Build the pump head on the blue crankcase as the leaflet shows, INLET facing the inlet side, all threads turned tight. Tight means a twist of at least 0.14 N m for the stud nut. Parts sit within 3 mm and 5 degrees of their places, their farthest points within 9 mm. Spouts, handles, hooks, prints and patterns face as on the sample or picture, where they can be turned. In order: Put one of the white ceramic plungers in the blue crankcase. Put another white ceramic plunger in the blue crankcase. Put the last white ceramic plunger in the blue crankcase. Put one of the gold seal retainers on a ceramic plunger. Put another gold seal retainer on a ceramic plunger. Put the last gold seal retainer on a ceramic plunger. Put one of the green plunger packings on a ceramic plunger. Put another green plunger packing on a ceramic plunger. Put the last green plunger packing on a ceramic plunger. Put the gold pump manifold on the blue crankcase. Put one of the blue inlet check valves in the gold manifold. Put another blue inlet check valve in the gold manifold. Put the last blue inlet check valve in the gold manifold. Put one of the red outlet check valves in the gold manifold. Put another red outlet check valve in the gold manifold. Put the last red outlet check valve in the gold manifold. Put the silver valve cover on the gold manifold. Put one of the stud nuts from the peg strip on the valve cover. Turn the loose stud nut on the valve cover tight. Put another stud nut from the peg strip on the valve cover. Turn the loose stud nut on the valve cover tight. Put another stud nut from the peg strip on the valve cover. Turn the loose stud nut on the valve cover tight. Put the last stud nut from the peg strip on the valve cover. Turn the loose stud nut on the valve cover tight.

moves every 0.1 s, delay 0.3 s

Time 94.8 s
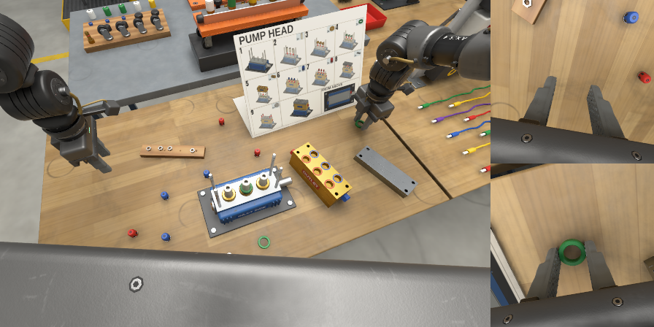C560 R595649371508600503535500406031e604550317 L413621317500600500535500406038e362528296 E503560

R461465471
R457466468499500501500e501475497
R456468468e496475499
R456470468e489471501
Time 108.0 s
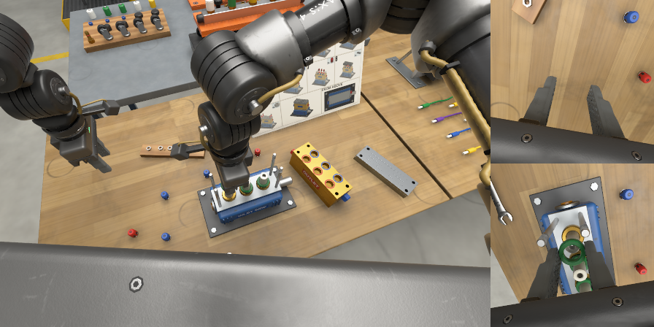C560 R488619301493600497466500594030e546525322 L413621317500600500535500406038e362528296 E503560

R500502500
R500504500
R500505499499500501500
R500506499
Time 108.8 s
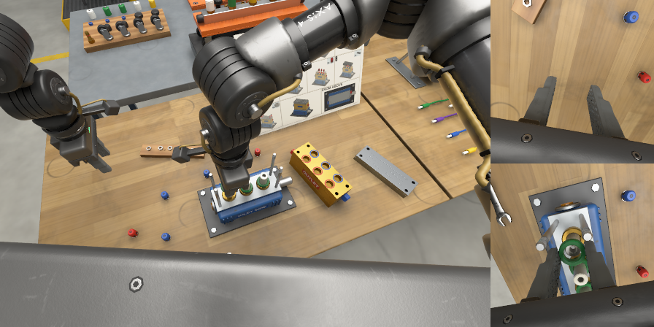C560 R488621301492600497466500594030e546526323 L413621317500600500535500406038e362528297 E503560

R500508500
R500509500
R500510500
R500511499
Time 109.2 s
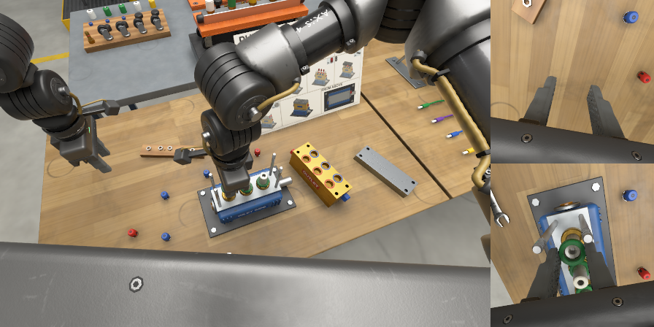C560 R488623301492600497466500594030e546528323 L413621317500600500535500406038e362528297 E503560

R500511499
R500511499
R500512500
R500512500
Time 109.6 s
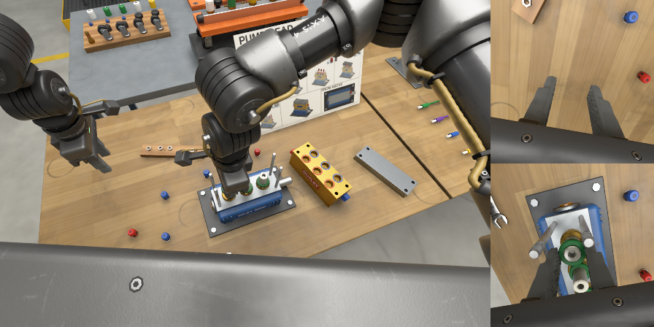C560 R488625301492600497466500594030e546530323 L413621317500600500535500406038e362528297 E503560

R500512499
R500511499
R500512499
R500512500
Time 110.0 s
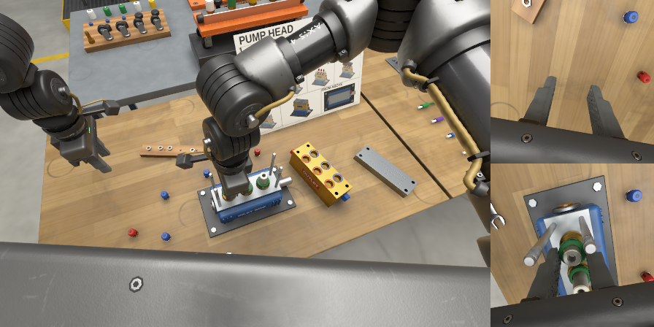C560 R488627302492600497466500594030e545532324 L413621317500600500535500406038e362528297 E503560

R500512500
R500511500
R500511499
R500512499
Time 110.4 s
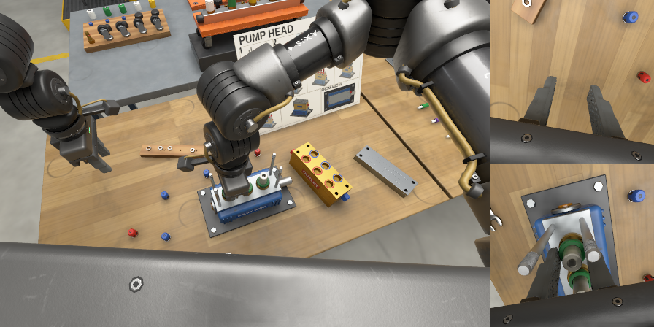C560 R488630301492600497466500594030e545534324 L413621317500600500535500406038e362528297 E503560

R500512499
R500514499
R500500501
R500500500
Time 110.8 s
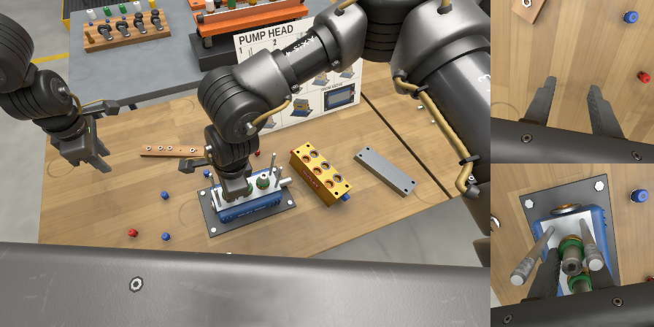C560 R488632301492600497466500594030e545535324 L413620317500600500535500406038e362528297 E503560

hold
hold
hold
hold
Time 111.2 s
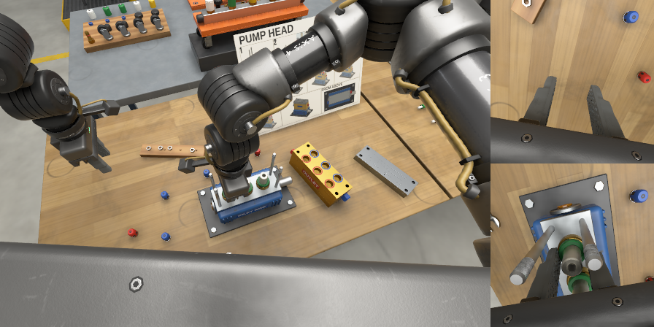C560 R488631301492600497466500594030e545535324 L413621317500600500535500406038e362528296 E503560

hold
R500500500500500500510
R501500499500500500509
hold
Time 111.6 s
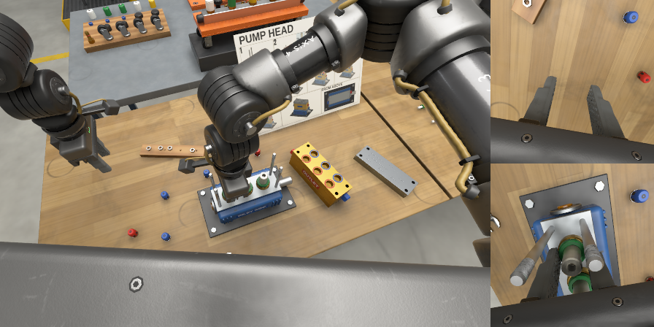C560 R488631301492600497466500594030e545535324 L413620317500600500535500406038e362528297 E503560

hold
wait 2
R500500500
hold
R500499500
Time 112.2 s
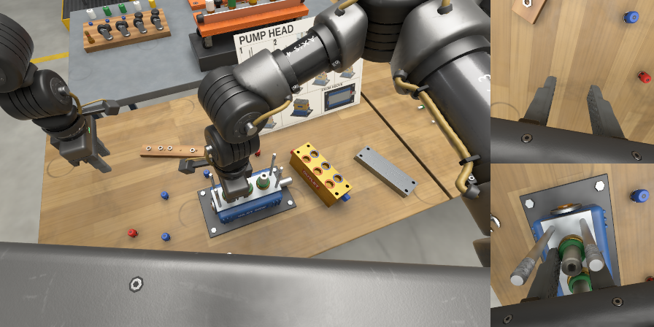C560 R488631301492600497466500594035e545535324 L413621317500600500535500406038e362528296 E503560

R500494500
R500487500
R500476500
R501468500
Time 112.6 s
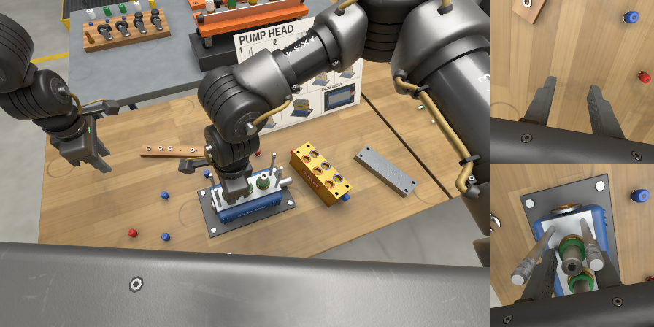C560 R488631301492600497466500594039e545535324 L413621317500600500535500406038e362528296 E503560

R505465504500503499500
R510468509500507499500
R521469517500515499500
R532471524500522499500
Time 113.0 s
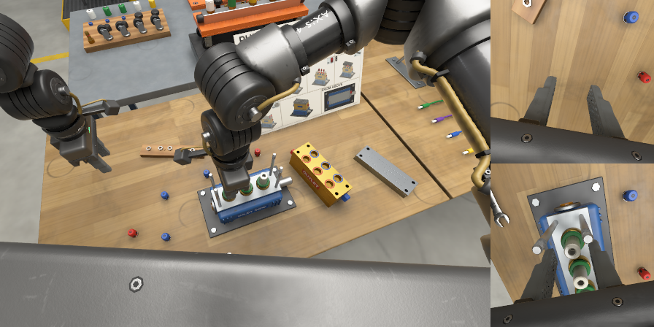C560 R489621301492600497466500594039e546528323 L413621317500600500535500406038e362528296 E503560

R543474529500528498500
R550479529500532498539
R555485527500535498500e554488493
R558491522499536498500e554493491
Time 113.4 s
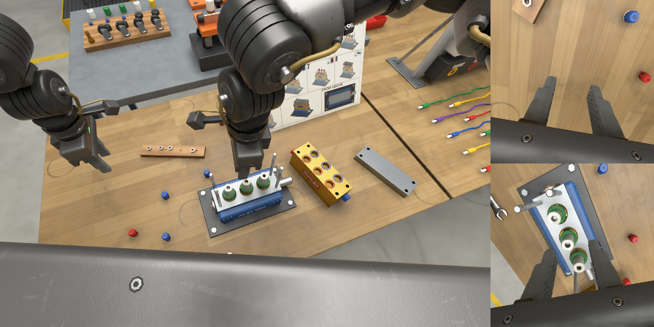C560 R498608309493600499490500599039e557518322 L413621317500600500535500406038e362528296 E503560

R560500517499536497500e551495489
R561508512499536497500e548496487
R557518506498533498500e545504488
R551526502499529499500
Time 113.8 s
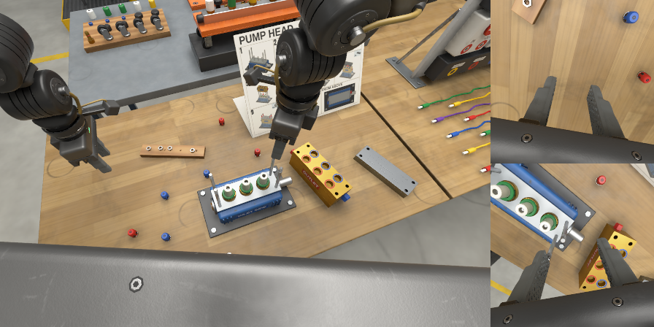C560 R521603319496600501539500592066e579514319 L413621317500600500535500406038e362528296 E503560

R540533499499523499500
R530537499499517499500
R518537499499510499500
R510535499500505499500
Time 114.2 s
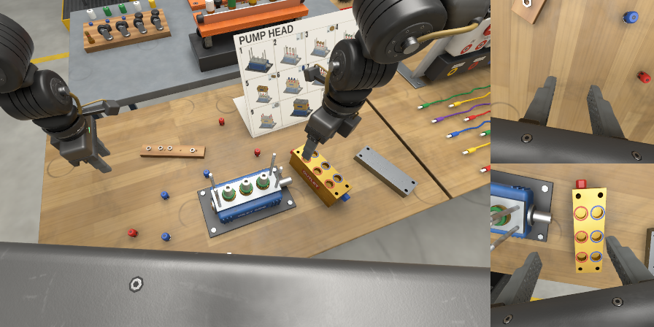C560 R543611322499600501575501566078e598516315 L413621317500600500535500406038e362528297 E503560

R504527499500502499500
R501518499500501500500
R500509499
hold
